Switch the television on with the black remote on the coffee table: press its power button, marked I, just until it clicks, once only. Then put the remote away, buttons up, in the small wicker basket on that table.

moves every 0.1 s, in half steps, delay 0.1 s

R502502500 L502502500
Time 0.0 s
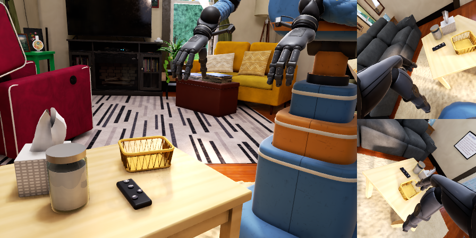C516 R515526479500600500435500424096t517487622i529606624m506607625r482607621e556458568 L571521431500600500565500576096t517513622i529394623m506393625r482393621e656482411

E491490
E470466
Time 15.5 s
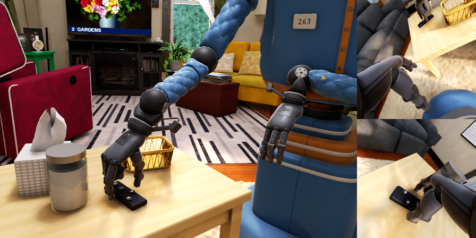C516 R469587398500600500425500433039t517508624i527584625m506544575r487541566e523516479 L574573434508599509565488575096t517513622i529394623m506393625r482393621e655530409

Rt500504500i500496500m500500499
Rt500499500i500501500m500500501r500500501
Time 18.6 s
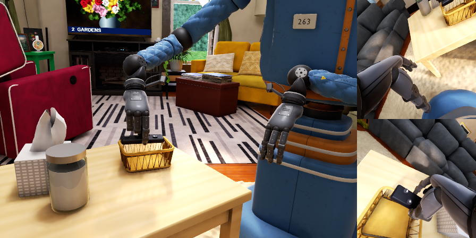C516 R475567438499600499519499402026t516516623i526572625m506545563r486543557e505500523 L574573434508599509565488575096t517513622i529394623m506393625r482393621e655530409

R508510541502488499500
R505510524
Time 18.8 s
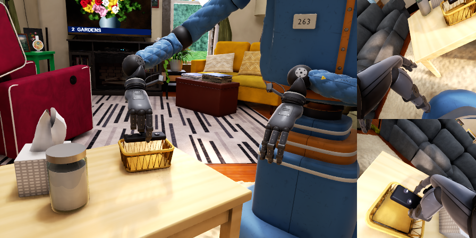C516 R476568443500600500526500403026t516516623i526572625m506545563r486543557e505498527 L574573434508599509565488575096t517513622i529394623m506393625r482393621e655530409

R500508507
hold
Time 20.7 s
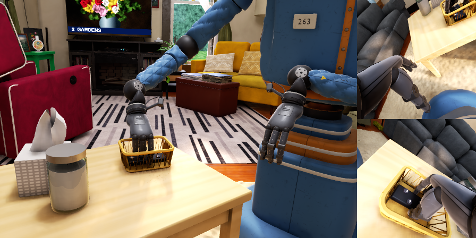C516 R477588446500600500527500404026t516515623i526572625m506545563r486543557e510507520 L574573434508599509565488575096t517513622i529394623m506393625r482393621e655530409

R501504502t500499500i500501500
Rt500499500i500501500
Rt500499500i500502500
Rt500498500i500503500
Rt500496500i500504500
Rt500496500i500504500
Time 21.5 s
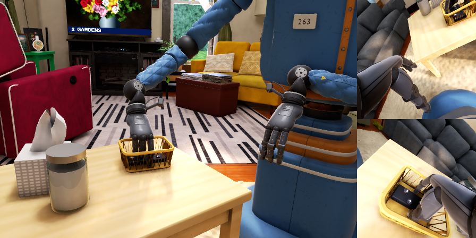C516 R477588446500600500527500404032t516511623i526577625m506545563r486543557e510507520 L574573434508599509565488575096t517513622i529394623m506393625r482393621e655530409

R501500502
R501486502
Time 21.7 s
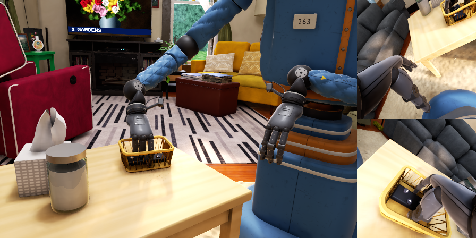C516 R477588446500600500527500404035t516510623i526578625m506545563r486543557e510507520 L574573434508599509565488575096t517513622i529394623m506393625r482393621e655530409

R500464500t500501500
R500442500t500503500
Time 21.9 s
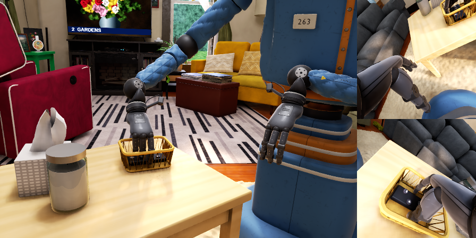C516 R477585446500600500527500404037t516508623i526579625m506545563r486543557e510506521 L574573434508599509565488575096t517513622i529394623m506393625r482393621e655530409

R503428500m500500501r500500501
R506418501t500503500m500499506r500499505
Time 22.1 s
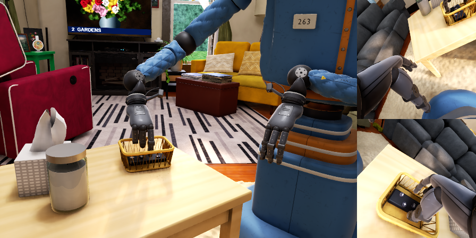C516 R477578446500600500527500404035t516510623i526579625m506545563r486543557e508503524 L574573434508599509565488575096t517513622i529394623m506393625r482393621e655530409

R511416502m500500507
R530426508500502500500m500500506r500499505
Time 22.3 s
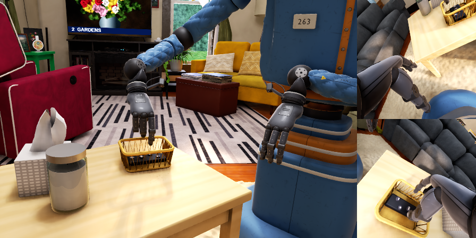C516 R477568446500600500527500404033t516511623i526579625m506544567r487542560e506499528 L574573434508599509565488575096t517513622i529394623m506393625r482393621e655530409

R547442511m500500506r500499505e485444548
R553458512r500499504
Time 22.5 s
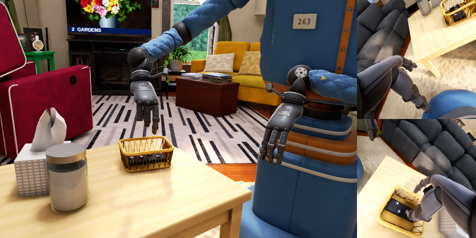C516 R481561447499600500526500403033t516512623i526579625m506544570r487542562e505494533 L574573434508599509565488575096t517513622i529394623m506393625r482393621e655530409

R546474509m500500503r500499503
R526488506
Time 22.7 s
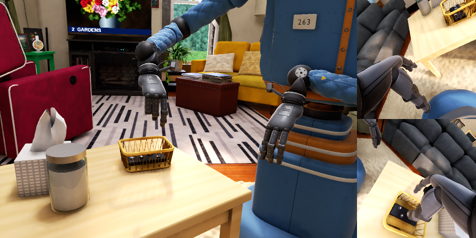C516 R487556448499600500526500403032t516512623i526579625m506544574r487541565e504489538 L574573434508599509565488575096t517513622i529394623m506393625r482393621e655530409

R508498501m500500501
hold
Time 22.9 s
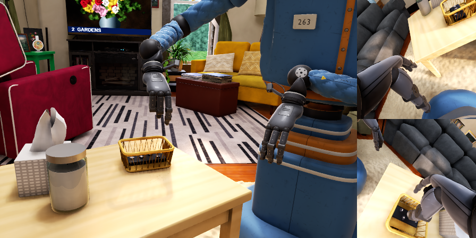C516 R489555449499600500526500403032t516512623i526579625m506544574r487541566e504487540 L574573434508599509565488575096t517513622i529394623m506393625r482393621e655530409

hold
hold
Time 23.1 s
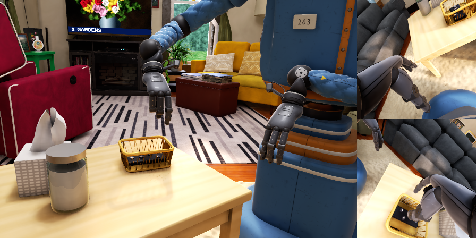C516 R489556449500600500526500403032t516512623i526579625m506544575r487540566e504487540 L574573434508599509565488575096t517513622i529394623m506393625r482393621e655530409

hold
hold
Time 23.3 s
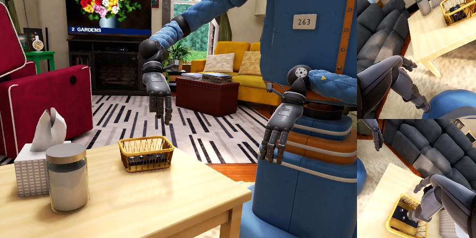C516 R489556449500600500526500403032t516512623i526579625m506544575r487540566e504487540 L574573434508599509565488575096t517513622i529394623m506393625r482393621e655530409

hold
hold
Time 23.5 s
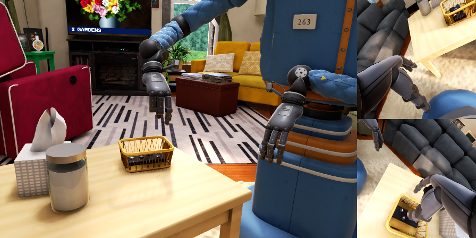C516 R489556449500600500526500403032t516512623i526579625m506544575r487540566e504487540 L574573434508599509565488575096t517513622i529394623m506393625r482393621e655530409

hold
hold
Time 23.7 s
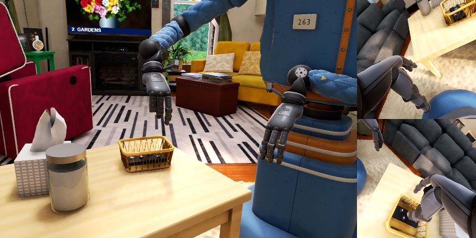C516 R489556449500600500526500403032t516512623i526579625m506544575r487540566e504487540 L574573434508599509565488575096t517513622i529394623m506393625r482393621e655530409

done
